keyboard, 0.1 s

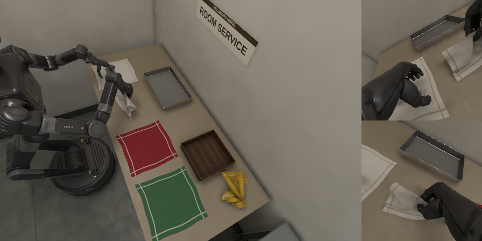R -313 966 864, -38 92 8, 85 31 43, 0, tips 16 44 122, 20 58 125, 4 56 124, -13 54 122, -28 56 109. L -471 973 1038, 10 97 -21, -89 -1 -45, 60, tips 15 -10 124, 21 -84 125, 4 -85 125, -13 -85 122, -28 -87 109. Base. Camera 1875, 7 82 56, 100 -8 0

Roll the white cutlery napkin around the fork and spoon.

R> d1 r1 w1
